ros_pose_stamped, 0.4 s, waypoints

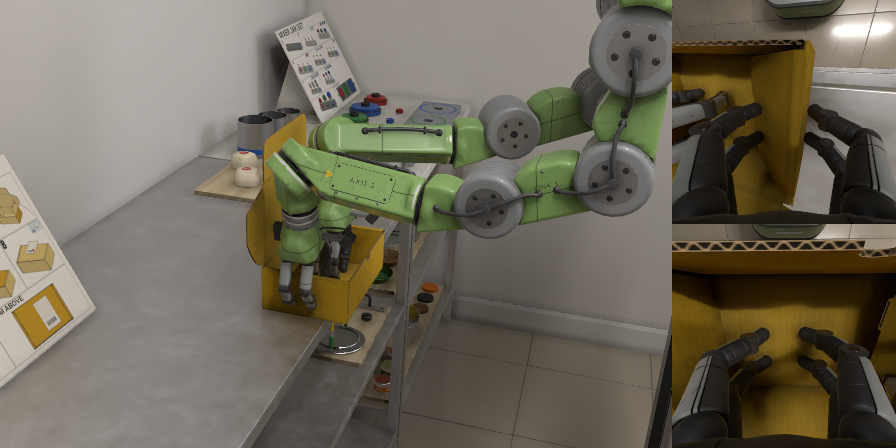R 551 -32 18, 0 0 -100, -2 100 0, 32, tips 19 -23 147, 18 24 147, -18 24 147, -18 -23 147. L 548 104 45, 0 -28 -96, 0 96 -28, 50, tips 19 33 146, 18 -33 146, -18 -32 146, -18 32 146. Base. Camera 114 1332 720, 28 -88 -39, -95 -31 3
right_pose: {position: {x: 0.5508, y: -0.0316, z: 0.0179}, orientation: {x: -0.011, y: 1.000, z: 0.001, w: 0.002}}
right_gripper: {position: 0.0318}
right_thumb: {thumb_x: 0.0185, thumb_y: -0.0233, thumb_z: 0.1470}
right_index: {index_x: 0.0184, index_y: 0.0244, index_z: 0.1469}
right_middle: {middle_x: -0.0184, middle_y: 0.0238, middle_z: 0.1468}
right_ring: {ring_x: -0.0184, ring_y: -0.0228, ring_z: 0.1467}
left_pose: {position: {x: 0.5478, y: 0.1039, z: 0.0452}, orientation: {x: -0.001, y: 0.990, z: -0.141, w: 0.002}}
left_gripper: {position: 0.0501}
left_thumb: {thumb_x: 0.0188, thumb_y: 0.0334, thumb_z: 0.1458}
left_index: {index_x: 0.0184, index_y: -0.0328, index_z: 0.1462}
left_middle: {middle_x: -0.0184, middle_y: -0.0317, middle_z: 0.1456}
left_ring: {ring_x: -0.0184, ring_y: 0.0324, ring_z: 0.1456}
base: {forward: 0.0000, left: 0.0000, turn_left: 0.000}

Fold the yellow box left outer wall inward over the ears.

right_pose: {position: {x: 0.5487, y: -0.0329, z: 0.0069}, orientation: {x: -0.009, y: 1.000, z: -0.002, w: -0.001}}
right_gripper: {position: 0.0403}
right_thumb: {thumb_x: 0.0190, thumb_y: -0.0233, thumb_z: 0.1474}
right_index: {index_x: 0.0184, index_y: 0.0324, index_z: 0.1499}
right_middle: {middle_x: -0.0184, middle_y: 0.0268, middle_z: 0.1477}
right_ring: {ring_x: -0.0184, ring_y: -0.0247, ring_z: 0.1475}
left_pose: {position: {x: 0.5485, y: 0.1082, z: 0.0301}, orientation: {x: -0.001, y: 1.000, z: -0.018, w: 0.001}}
left_gripper: {position: 0.0360}
left_thumb: {thumb_x: 0.0188, thumb_y: 0.0272, thumb_z: 0.1458}
left_index: {index_x: 0.0184, index_y: -0.0246, index_z: 0.1453}
left_middle: {middle_x: -0.0184, middle_y: -0.0236, middle_z: 0.1446}
left_ring: {ring_x: -0.0184, ring_y: 0.0248, ring_z: 0.1456}
base: {forward: -0.0001, left: 0.0001, turn_left: 0.000}
